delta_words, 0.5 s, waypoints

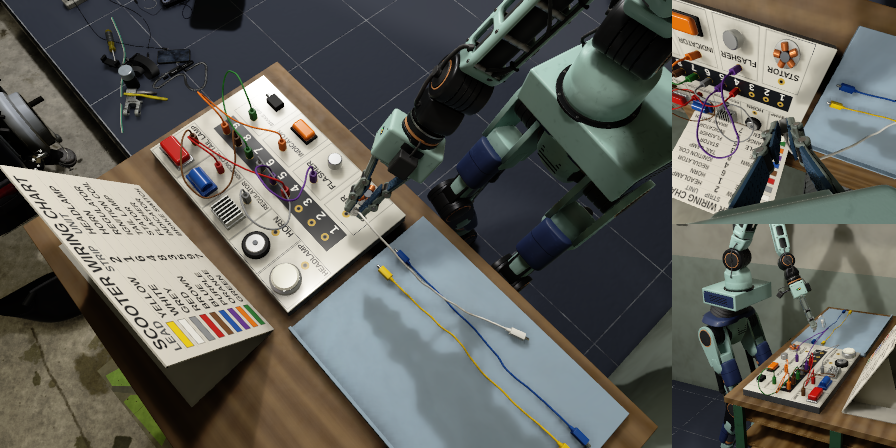R 47 799 395, -46 86 -22, 86 36 -35, 13. Base. Camera 945, 1 91 41, 100 -1 0

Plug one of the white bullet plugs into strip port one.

R left 50 down 40 tipnear 23 cw 11 tipright 8 close 13
